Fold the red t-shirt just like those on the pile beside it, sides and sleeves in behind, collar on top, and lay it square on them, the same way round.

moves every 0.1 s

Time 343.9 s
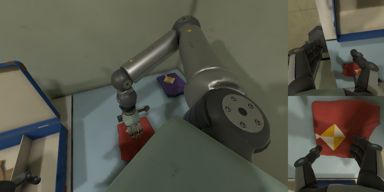C549 R483647324501600498545498411076t500452645i523546647m500546647r477546647e537545364 L412622251507600507482494598079t500550645i523453646m500453646r477453647e375523186 E451549

R511513493499510500500
R507514495499509500500
R504516497499505499500
R501518499
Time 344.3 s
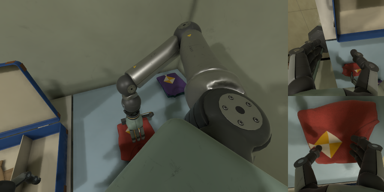C549 R486654322501600496533496406077t500452645i523546647m500546647r477546647e538550364 L412622251507600507482494598079t500550645i523453646m500453646r477453647e375523186 E451549

R500519499500500500500
R501518500
R501511499
hold
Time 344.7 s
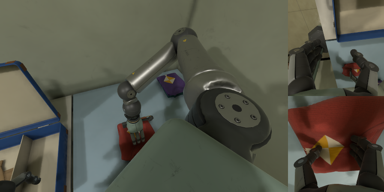C549 R486661322502600496533496406077t500452645i523546647m500546647r477546647e537554364 L412622251507600507482494598079t500550645i523453646m500453646r477453647e375523186 E451549

hold
Rr500501500
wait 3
R501501499
R501502499
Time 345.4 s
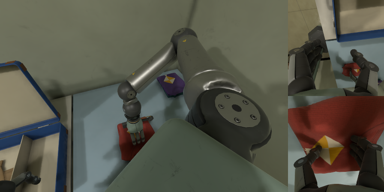C549 R486662322501600496533496406077t500452645i523546647m500546646r477546647e537555364 L412622251507600507482494598079t500550645i523453646m500453646r477453647e375523186 E451549

R500502499
R501502500
R505502501r500502500
R510501502
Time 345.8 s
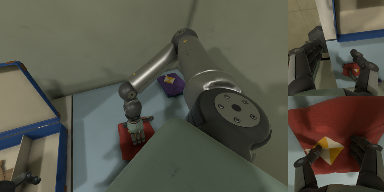C549 R488662323501600496533496406077t500452645i523546647m500546646r477547647e538555364 L412622251507600507482494598079t500550645i523453646m500453646r477453647e375523186 E451549

R515501504
R516501505
R517501506
R518501506500499500500e526506496
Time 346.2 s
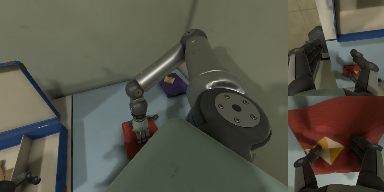C549 R494662325501600496533496406077t500452645i523547647m500546646r477547647e546555363 L412622251507600507482494598079t500550645i523453646m500453646r477453647e375523186 E451549

R519501506
R520501506
R520501507r500500499
R520501507
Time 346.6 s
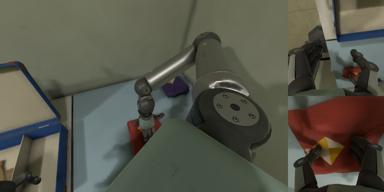C549 R502663328501600496534496406077t500452645i523547647m500546646r477547646e558557361 L412623251507600507482494598079t500550645i523453646m500453646r477453647e375523186 E451549

R520501507
R521501506
R520501506r500500501
R519501506t500501500
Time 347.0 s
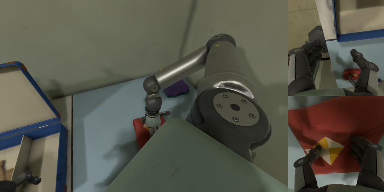C549 R509663331501600497534497406077t500452645i523547647m500546646r477547646e569557357 L412623251507600507482494598079t500550645i523453646m500453646r477453647e375523186 E451549

R517500505500499499500
R516500505
R515501505
R513501503
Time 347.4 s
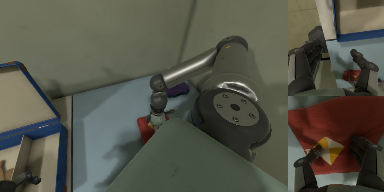C549 R516663334501600497535496406076t500452645i523547647m500546646r477547647e577557353 L412623251507600507482494598079t500550645i523453646m500453646r477453647e375523186 E451549

R508501501500500500500
hold
hold
Rt500499500
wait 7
Rr500499500
hold
hold
hold
hold
hold
hold
Rt500499500
hold
hold
hold
hold
hold
hold
Rr500500501
hold
hold
hold
hold
hold
Rr500500499
hold
hold
hold
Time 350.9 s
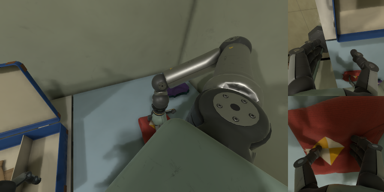C549 R517663334501600497535497406076t500452645i523547647m500546646r477546646e579557352 L412623252507600507482494598079t500550645i523453646m500453646r477453647e375523186 E451549

hold
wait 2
R507500502
R513500504t500499501i500500501
R516501505
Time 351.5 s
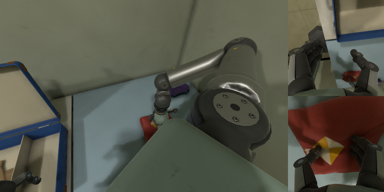C549 R520663335501600497535497406077t500451645i523547647m500546646r477546646e583557349 L412623251507600507482494598079t500550645i523453646m500453646r477453647e375523186 E451549

R517501505499499500500
R518501505r500501501
R520501506
R521501507
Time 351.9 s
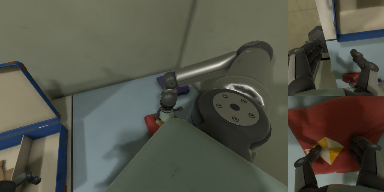C549 R528663338501600496536496407077t500451645i523547647m500546646r477547647e591557343 L412623252507600507482494598079t500550645i523453646m500453646r477453647e375523186 E451549

R522501508i500500499
R523501508
R524501507500499500500t500500499
R524501507t500501499
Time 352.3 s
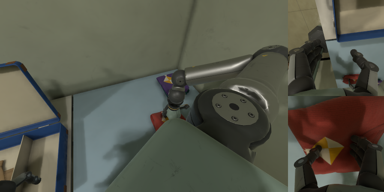C549 R537663341501600496537496407077t500451645i523547646m500546646r477547647e600556335 L412623252507600507482494598079t500550645i523453646m500453646r477453647e375523186 E451549

R524501508
R525501508
R525501508r500500499e513502481
R525501508
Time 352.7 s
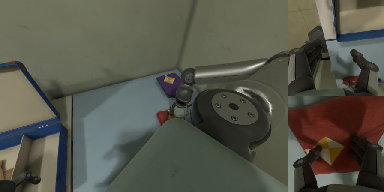C549 R547662345501600496537496407076t500452644i523547646m500546646r477547647e606555326 L412622252507600507482494598079t500550645i523453646m500453646r477453647e375523186 E451549

R525501508500499499500i500499500
R525501508
R524501508
R524501508500500500500
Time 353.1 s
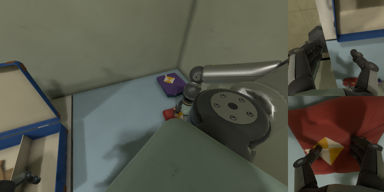C549 R557662349501600496538496407076t500452644i523546646m500546646r477547646e611554319 L412622252507600507482494598079t500550645i523453646m500453646r477453647e375523186 E451549

R524501508t500500501
R523501507e506500488
R523501507r500500501e505500490
R522501507500499499500e504500492
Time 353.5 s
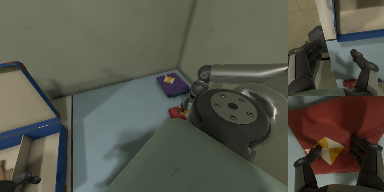C549 R567662353501600497538496408077t500452645i523546646m500546646r477547646e613554314 L411622252507600507482494598079t500550645i523453646m500453646r477453647e374523186 E451549

R521501506
R519501505
R518501505
R517501505
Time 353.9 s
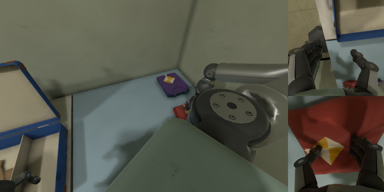C549 R574662355501600497539496408077t500452645i523546646m500546646r477547647e615553310 L411622252507600507482494598079t500550645i523453646m500453646r477453647e375523186 E451549

R515501504
R510501502
R504501500500500500500i500500501
hold
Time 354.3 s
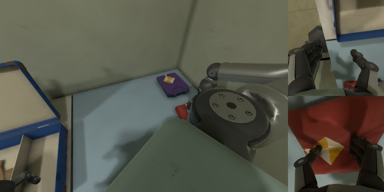C549 R577662357501600497539497408077t500452645i523547647m500546646r477547647e615552309 L411622252507600507482494598079t500550645i523453646m500453646r477453647e375523186 E451549

hold
Rr500500499
Rm500499500
R502497499t500502500r500499500
R501492500t500506499i500498499m500496500r500497500
R500489500t500511499i500495499m500494500r500495500
